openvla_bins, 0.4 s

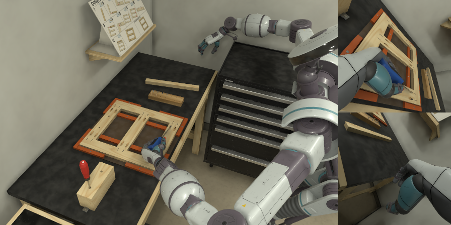R 271 -430 2103, -18 58 79, -95 11 -30, 65, tips 21 15 153, 30 100 155, 6 100 155. L -55 149 1464, 31 -42 85, 90 -16 -41, 34, tips 28 -30 153, 28 -87 155, 6 -82 152. Base. Camera 1154, 3 -75 -66

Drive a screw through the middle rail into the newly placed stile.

128 128 128 128 128 128 139 128 128 128 128 128 128 128 128 128 114 134 89 128 128 128 43 128 128 128 128 128 128 128 128 128 128 127 127
